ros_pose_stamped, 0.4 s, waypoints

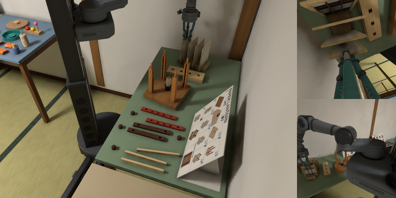R 666 126 181, 0 0 -100, -32 -95 0, 25. Base. Camera 46 -1245 999, 18 70 -69, 97 -24 0
pose: {position: {x: 0.6656, y: 0.1258, z: 0.1807}, orientation: {x: -0.987, y: 0.160, z: -0.001, w: 0.001}}
gripper: {position: 0.0254}
base: {forward: 0.0000, left: 0.0000, turn_left: 0.000}

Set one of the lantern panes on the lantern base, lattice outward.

pose: {position: {x: 0.6657, y: 0.1261, z: 0.1757}, orientation: {x: -0.987, y: 0.159, z: 0.002, w: 0.002}}
gripper: {position: 0.0004}
base: {forward: -0.0001, left: -0.0001, turn_left: 0.000}
